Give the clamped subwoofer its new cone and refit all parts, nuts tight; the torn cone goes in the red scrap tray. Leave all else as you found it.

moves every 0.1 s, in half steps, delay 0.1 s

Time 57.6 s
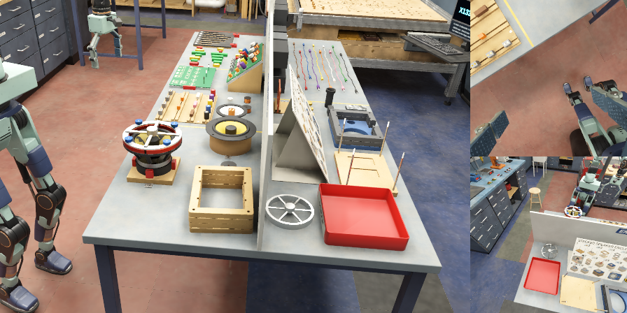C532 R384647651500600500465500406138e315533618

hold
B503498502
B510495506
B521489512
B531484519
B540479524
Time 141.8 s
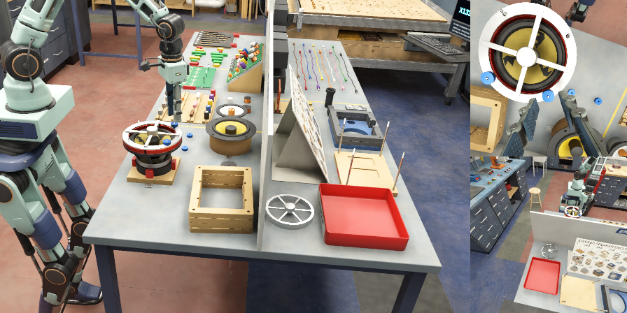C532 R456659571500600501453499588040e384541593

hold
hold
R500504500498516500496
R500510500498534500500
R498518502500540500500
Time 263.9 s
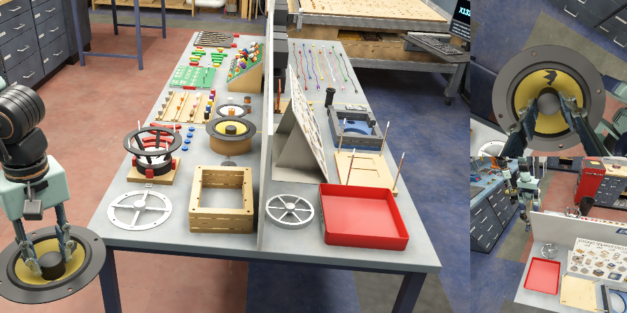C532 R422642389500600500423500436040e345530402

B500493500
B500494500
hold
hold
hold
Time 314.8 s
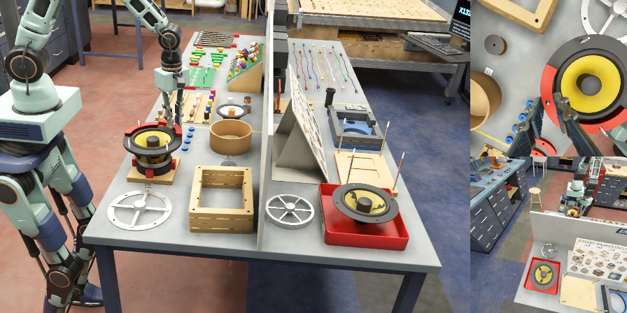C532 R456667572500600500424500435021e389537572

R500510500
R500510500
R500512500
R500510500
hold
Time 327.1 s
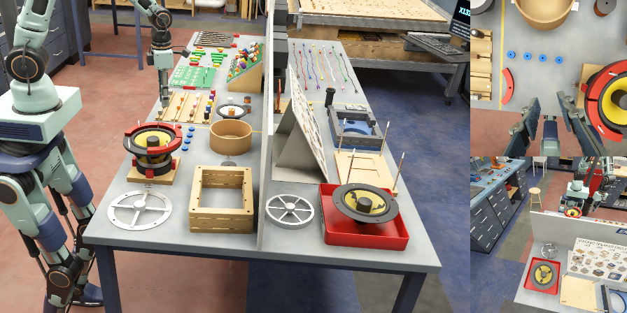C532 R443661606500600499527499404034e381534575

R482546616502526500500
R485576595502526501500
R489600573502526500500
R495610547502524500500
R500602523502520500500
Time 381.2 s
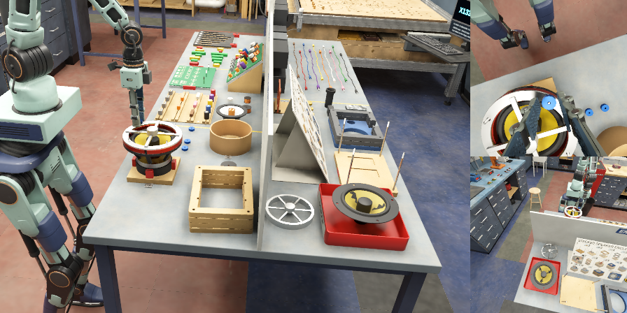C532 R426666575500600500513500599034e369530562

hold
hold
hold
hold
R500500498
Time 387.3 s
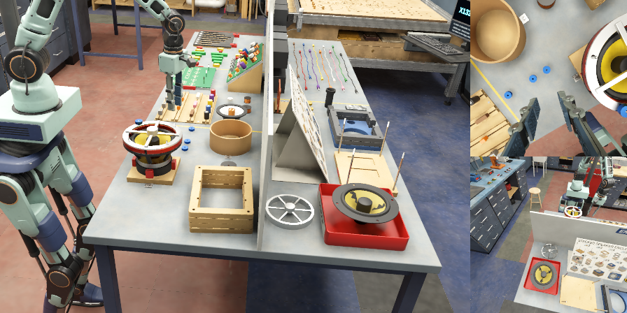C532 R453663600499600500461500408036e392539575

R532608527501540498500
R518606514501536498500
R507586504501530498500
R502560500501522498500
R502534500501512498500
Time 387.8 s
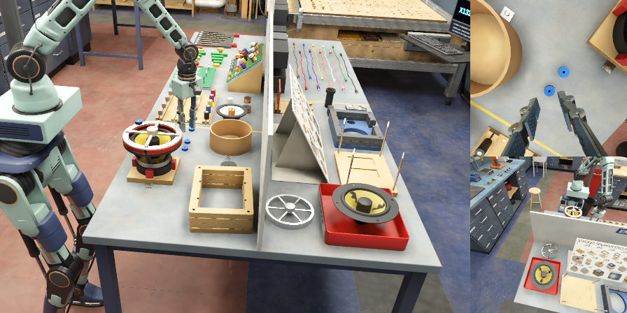C532 R463691609499600500429499430036e410554585

R500514498500506498500
hold
hold
hold
R499516496
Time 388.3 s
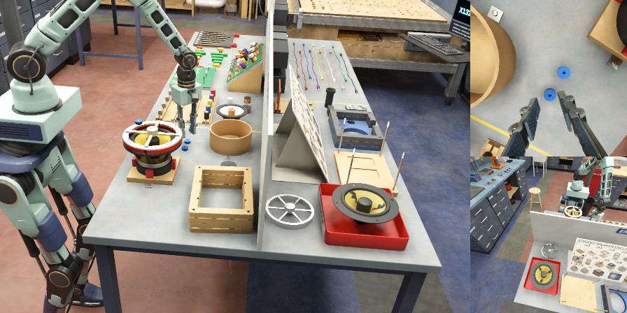C532 R463696608500600500425500434036e411556587

R499530494
R499538496
R501532498
R500520500
hold
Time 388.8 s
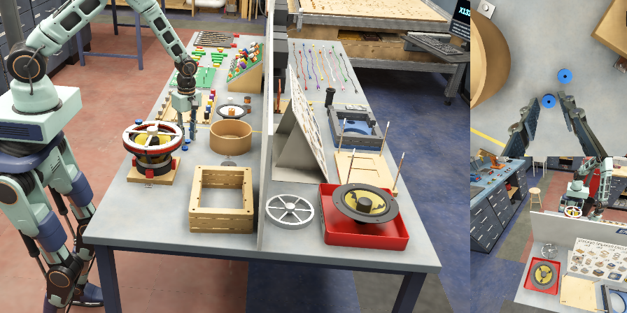C532 R463702608500600500425500434036e415560588

hold
hold
R500500500500500500484
hold
hold
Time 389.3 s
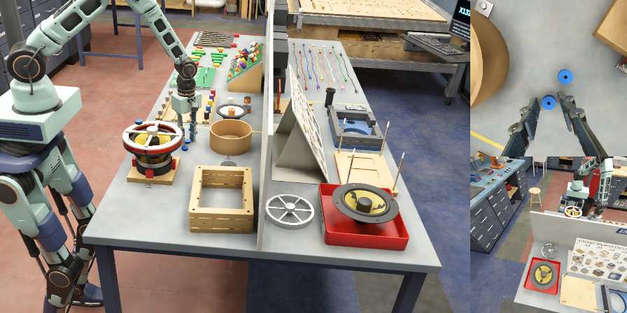C532 R463703608500600500425500434034e415561588

hold
hold
R500500500500500500495
R500496500
R500484500
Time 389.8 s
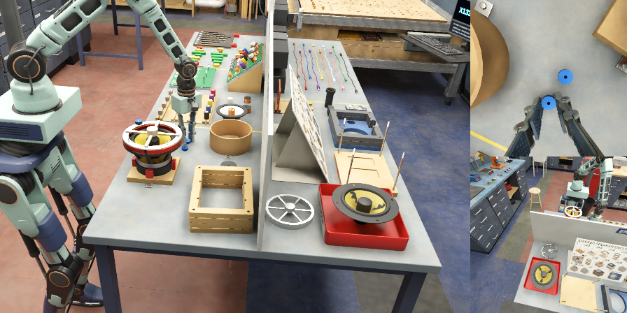C532 R463703608500600500425500434023e415561588

R500468500500494500500
R500450498500474500500
R499434496500448500500
R499418494500424500500
R498408490498410500500
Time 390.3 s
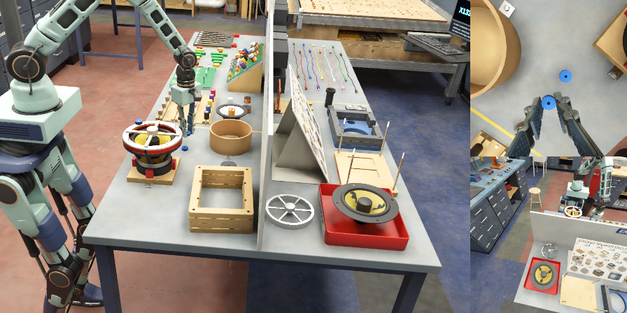C532 R463693607501600500440501420023e410554584

R495404481498402500500
R493406473498400500500
R492414459499400502500
R488424443499400502500
R486446427500400502500
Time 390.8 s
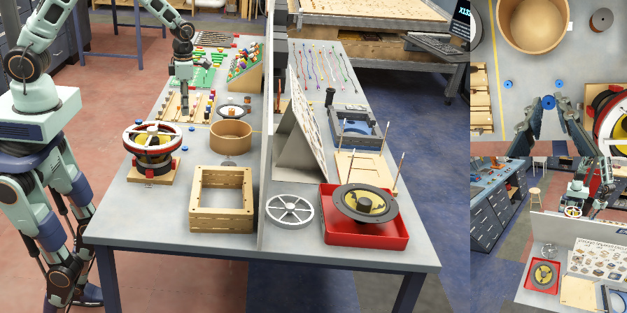C532 R462670603501600500517500401023e398543570

R482466414498400500500e462482439
R482486405498400500500
R481496402498400500500
R481502402499400502500
R481502402498400500500
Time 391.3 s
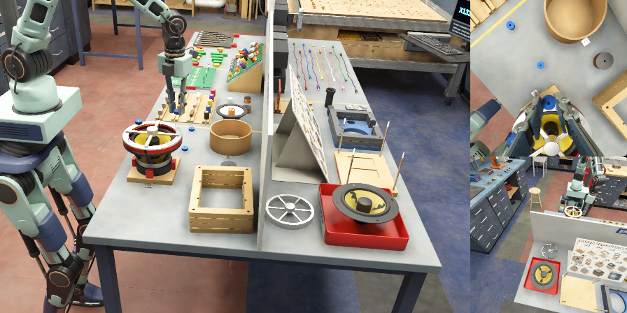C532 R457659578501600500593500464023e388538554

R482502403498400500500
R480502406498402500500
R482506414499410502500
R485510425500422502500
R491514449500442500500e492512459
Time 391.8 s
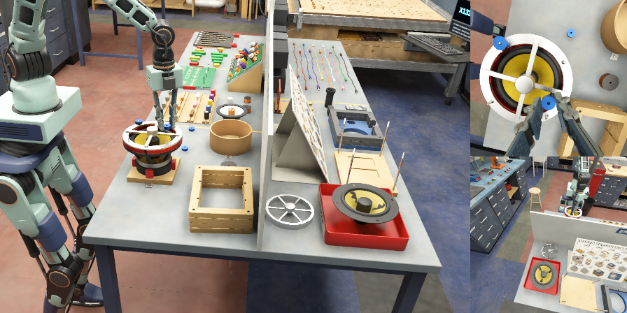C532 R452659552500600501586500552023e381538541

R495516470498464499500e497510470
R497512488498482500500e501506487
R500504498e501502498
hold
hold
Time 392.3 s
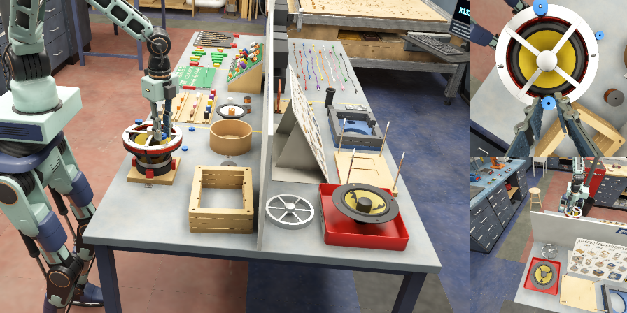C532 R450662544500600500565500576023e380540534

hold
R504498499
R505496497
R507496496
R507498494
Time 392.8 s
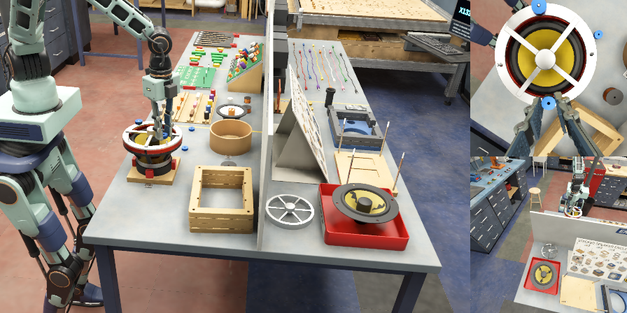C532 R451662544500600500566500575023e380540534

R509500494
R509500494
R507500496500500498500
R505502497
hold
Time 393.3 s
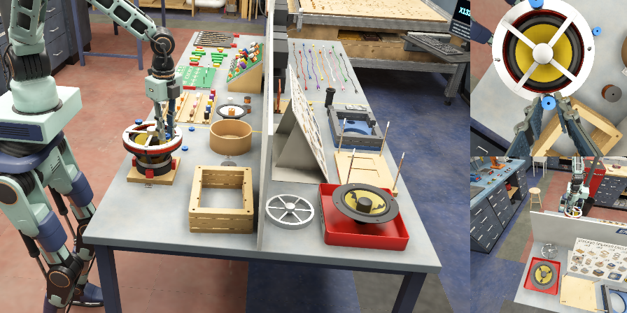C532 R453662543500600500566500575023e381541533

R502504500
R500506500
R500508500
R500508500
R500508500
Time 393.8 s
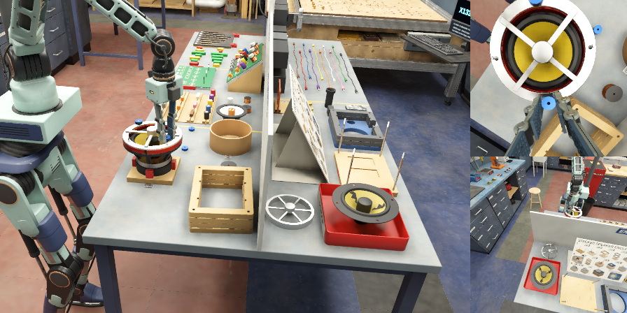C532 R454663542500600500566500575023e382542532

R500510500
R502514500
R502512501
R502508500
R502504500
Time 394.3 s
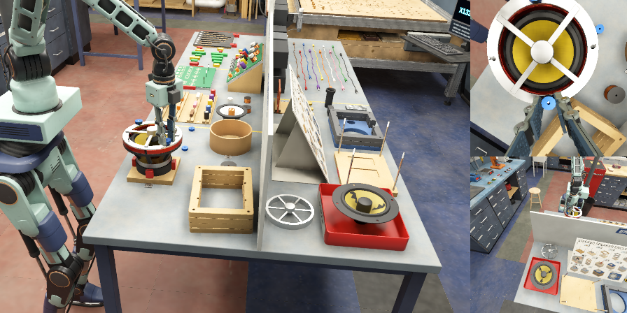C532 R453666542500600500566500575024e383542532

hold
hold
R502502500500548500500
R502502500502596500500
R502502500500616500500
R502502501500616500500
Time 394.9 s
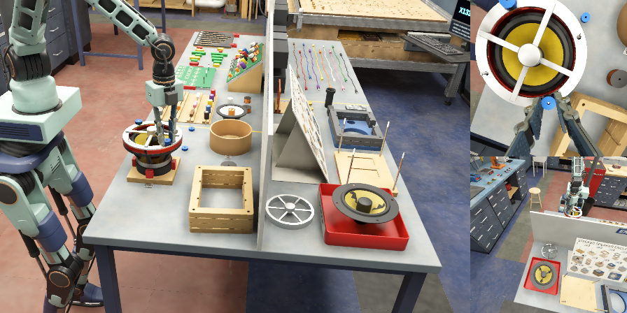C532 R453666542500600501587500548023e384541535

R502502501500616498500
R502502501500618498500
R502502501502616500500
R502502501502616500500
R502502501500616500500
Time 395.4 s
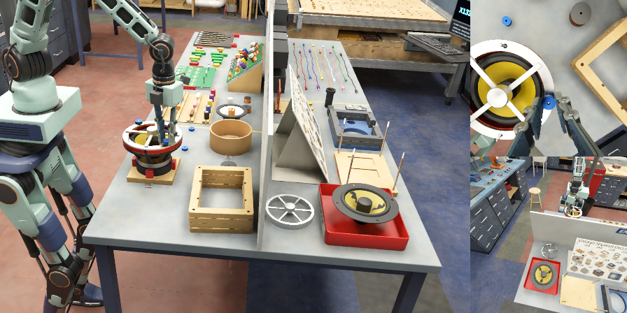C532 R453666542500600500584500445023e385539544

R502500501500618500500
R502500501502616500500
R503500503502616500500
R503500503502616500500
R503500503502614500500
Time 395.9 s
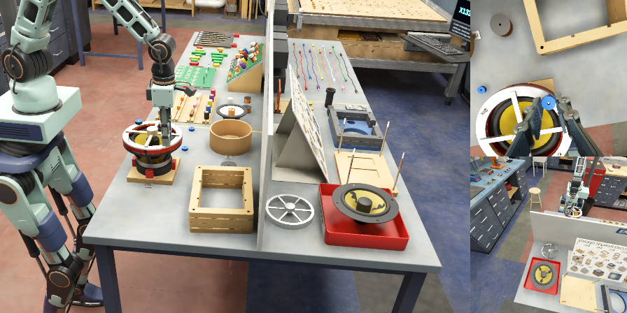C532 R453666542500600500489500401023e387538551

R503500503502614500500
R503500503502616500500
R503500505502614500500
R503500505502616500500
R505500505502616500500
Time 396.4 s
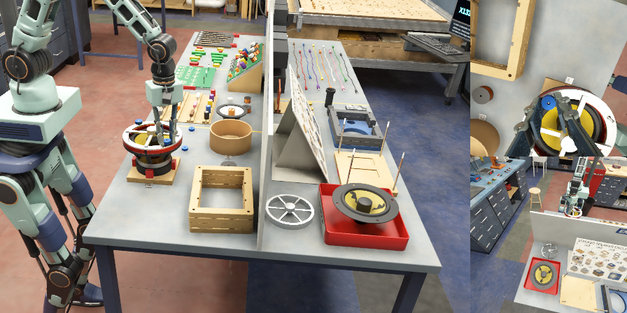C532 R453666542500600500407500462023e388537558

R505500505502614500500
R505500505502616500500
R505500505502614500500
R505500505502614500500
R505500505502608500500
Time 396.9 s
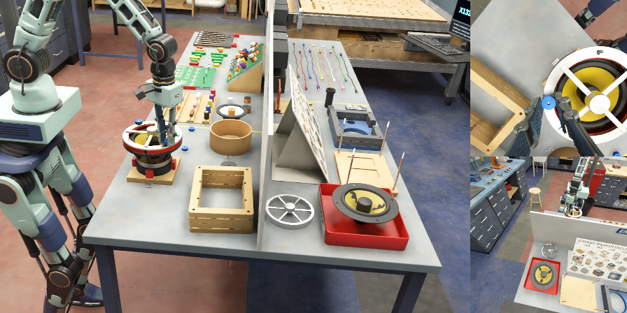C532 R453666542500600500424500565023e390538564

R505500505502566500500
R505500505502522500500
hold
hold
R500500500500500500500
hold
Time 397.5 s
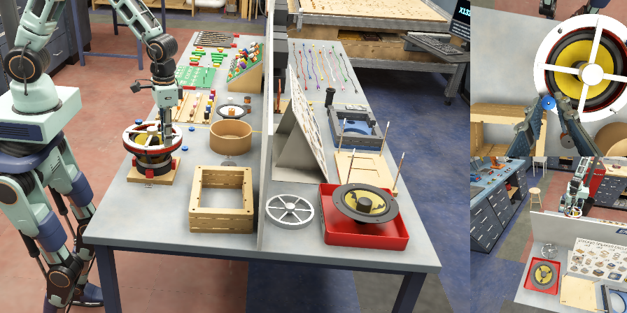C532 R453666542500600500466500594023e391538567

hold
hold
R500500502500498500510
hold
R500500500500500500500
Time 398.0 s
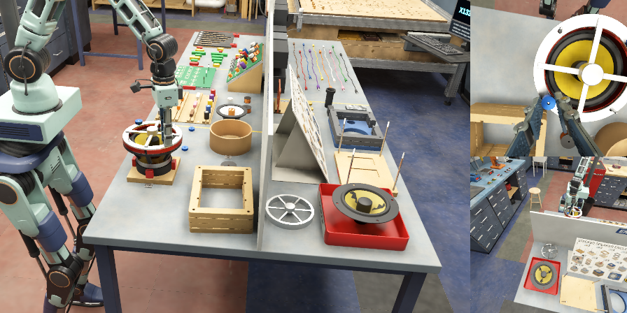C532 R453666542500600500466500594024e391538567

hold
R502500500502482500500
R503500503501436498500
R503500503500398498500
R500500502498384499500
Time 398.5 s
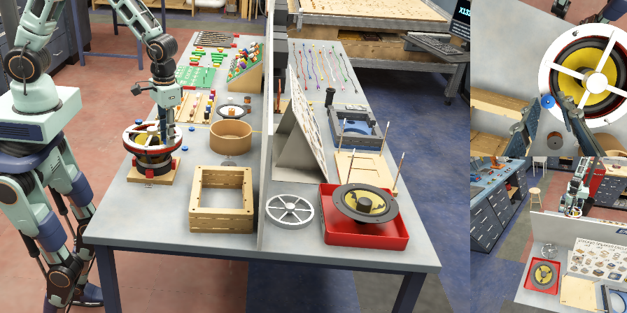C532 R453666542500600500438500578034e390538566

R500500500498384499500
R500500498500384500500
R500500498500384500500
R500500498498384500500
R498500500498382499500
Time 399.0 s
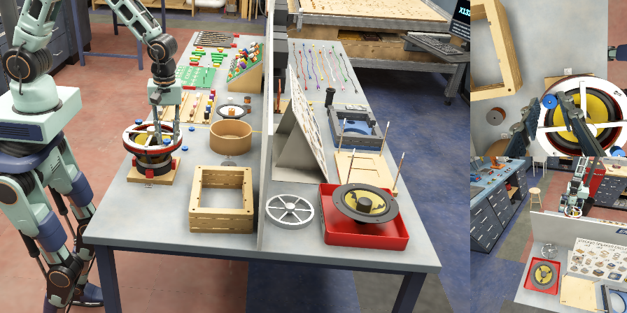C532 R454666542500600500402500480034e389538560

R500500500500382500500
R500500498500384500500
R500500498500384500500e493502471
R498500500498382500500
R500500498498382499500
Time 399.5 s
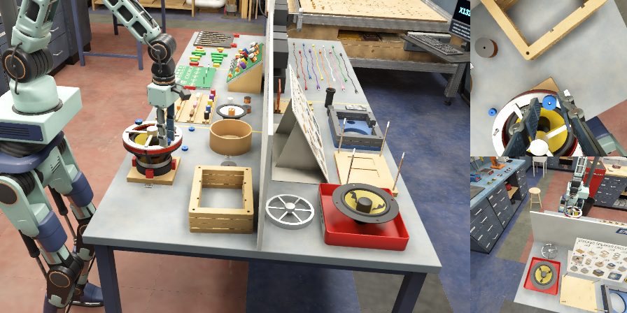C532 R453666542500600500463500407034e387538553

R500500500500382500500
R500500498500384500500
R500500498500384500500
R498500500498382500500
R500500500498384500500e494506467
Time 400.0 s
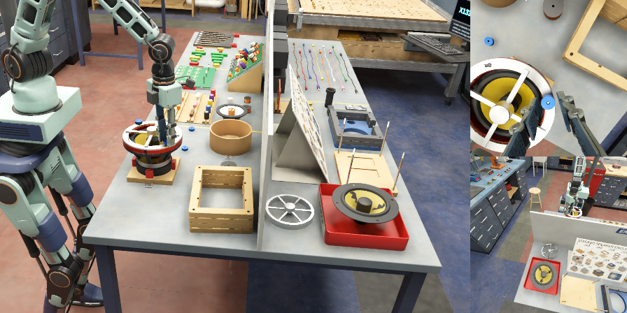C532 R453666542500600500575500434034e386538547

R500500498500384500500
R500500498500382500500
R500500500500382500500
R498502500500382500500
R498502499500384500500
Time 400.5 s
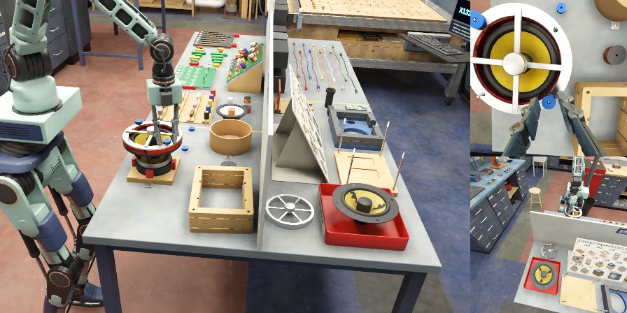C532 R453666542500600500593500538034e384540538

R498500499498384500500
R500500500498382500500
R500500500500400500500
R500500498500446500500
R500500500
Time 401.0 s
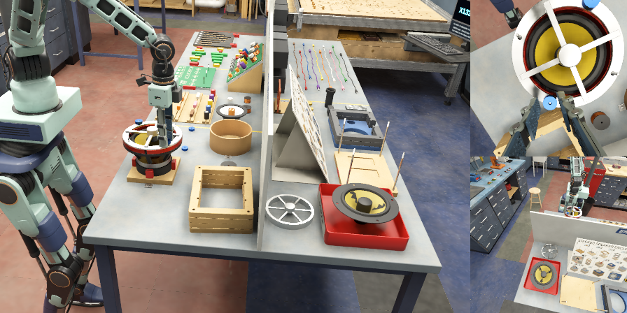C532 R453666542500600500519500598034e382544529

hold
hold
R500500500500502502486
R500500500
R500500500500500500500
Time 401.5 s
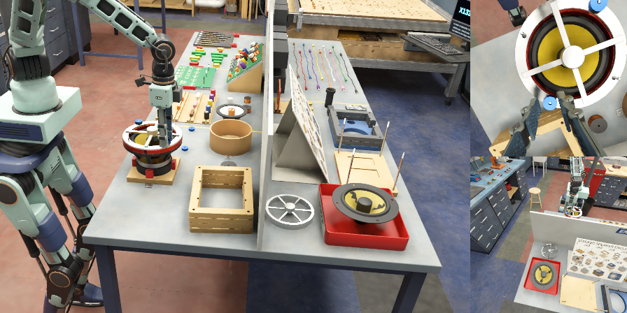C532 R453666542500600500518500598031e383544528

R500500498
hold
hold
R499500496500518500495
R497500497500564500500
R498500499500602500500
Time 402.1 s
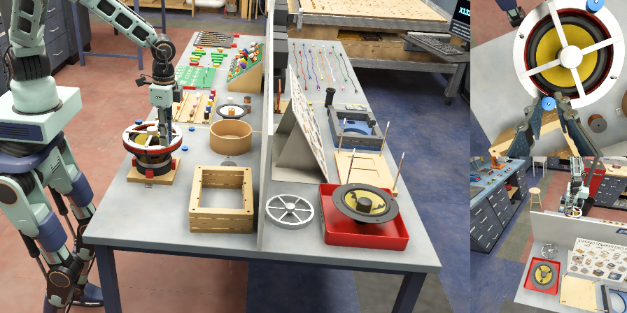C532 R453666542500600501522499598023e383544529

R498500500500616500500
R498500500500620500500
R499500502500620500500
R499500502500620500500
R499498504500620500500
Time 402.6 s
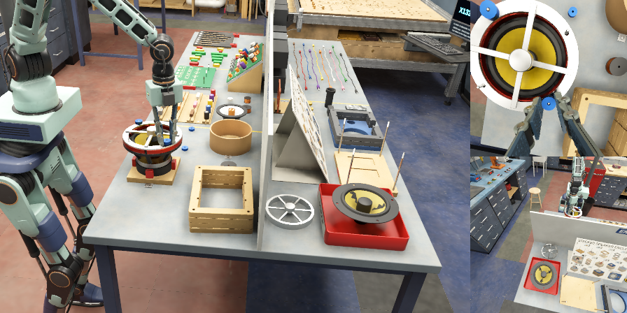C532 R453666542500600501591500541023e384540539

R499498504500618500500
R501498506502618500500
R501498506502618500500
R504498507502618500500
R504498507502618500500
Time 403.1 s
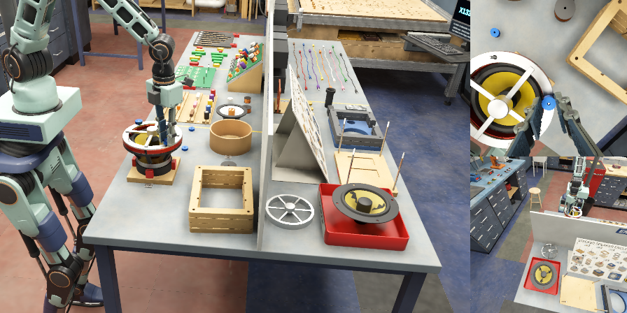C532 R453666542500600500570500429023e386538547

R506498507502618500500
R506498507502620500500
R508498506502618500500
R508498506502620500500
R507498504501618498500
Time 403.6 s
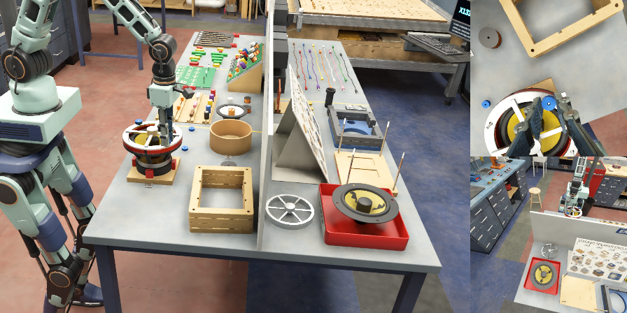C532 R453666542499600499478499402023e388538554

R509498504501618498500
R509498504501620498500
R509498504501618498500
R509498502501616498500
R509498502501618498500
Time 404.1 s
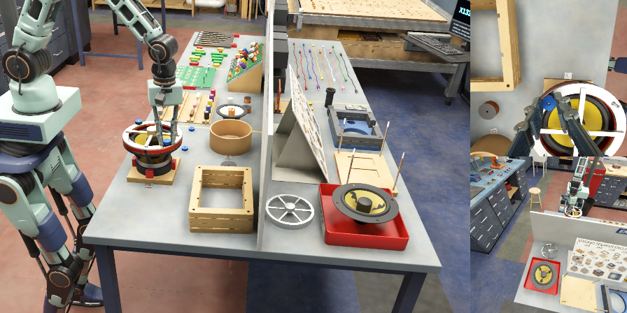C532 R453666541499600500401499487023e390538560

R507498502501618498500
R507498502500620498500e502500518
R506498500500620500500
R504498501502618500500
R504498501502620500500
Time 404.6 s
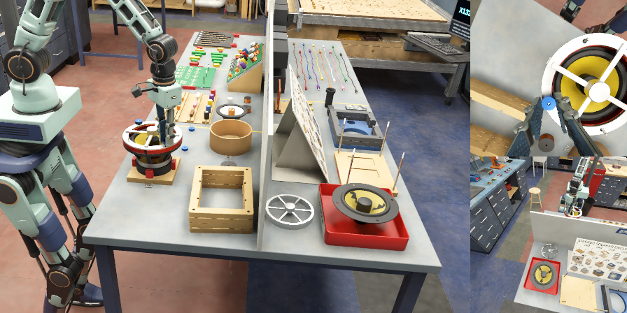C532 R453666541499600500443499582023e391538565

R503498503500600500500
R504498501500554500500
hold
hold
R504498501500500498510
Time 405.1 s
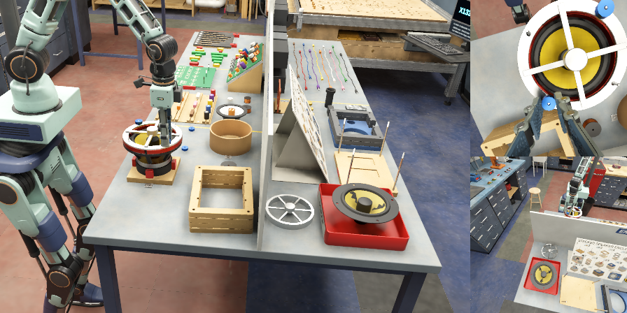C532 R453666542499600500509500600023e392539570

hold
hold
hold
R500500500500498500500
R498500500500460500500
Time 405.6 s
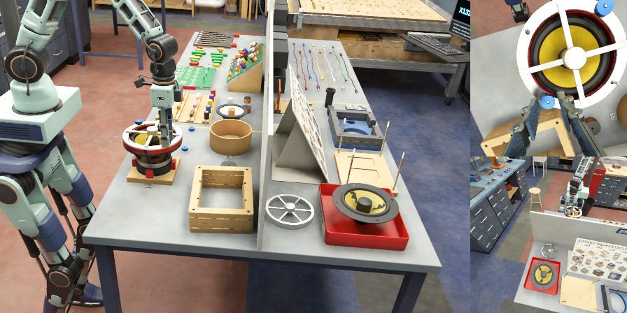C532 R453666542500600500509500600034e392539570

R498500500500414500500
R500500498500390498500
R501500498500382498500
R500500500498384499500
R500500500498384499500
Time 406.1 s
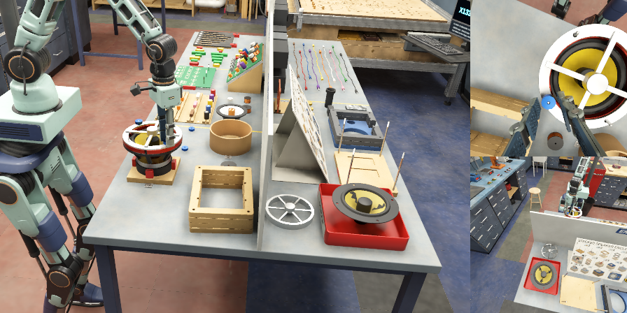C532 R453666542500600500438500578034e390538565

R500500500500384500500
R500500498500384500500
R500500498500382498500
R498498500498382499500
R500498500498382500500
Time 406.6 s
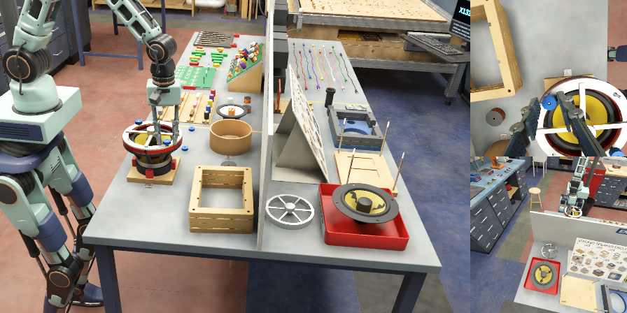C532 R453666542500600500402500479034e389537559

R500500500500384500500e495502470
R500502500500382500500
R500500498498384500500
R500500500498384500500
R500500500500384500500
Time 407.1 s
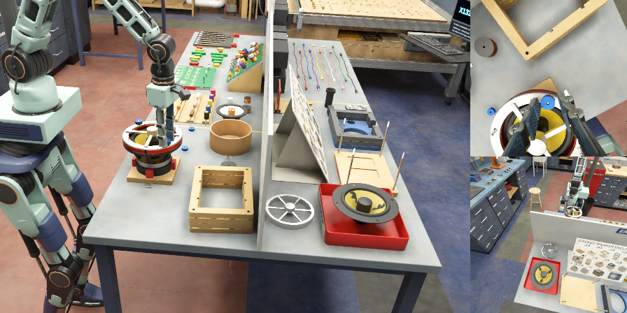C532 R453666542500600500475500403034e387538553

R498500499500382500500
R500500500500382500500
R500502500500384500500
R500502500500382500500e494506467
R500500498498382500500
